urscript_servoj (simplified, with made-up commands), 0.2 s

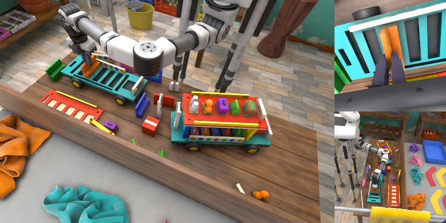R joints 22 93 88 90 87 92 72, 457 -513 116, 1 0 -100, 8 100 0, 7. Torso joints 624. Base. Camera 994 21 721, -55 -13 -82, -32 94 6
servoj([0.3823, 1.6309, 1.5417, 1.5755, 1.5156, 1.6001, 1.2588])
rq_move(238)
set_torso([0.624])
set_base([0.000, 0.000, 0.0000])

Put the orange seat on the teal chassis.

servoj([0.3837, 1.6221, 1.5503, 1.5769, 1.5236, 1.5913, 1.2568])
rq_move(254)
set_base([0.000, 0.000, 0.0001])
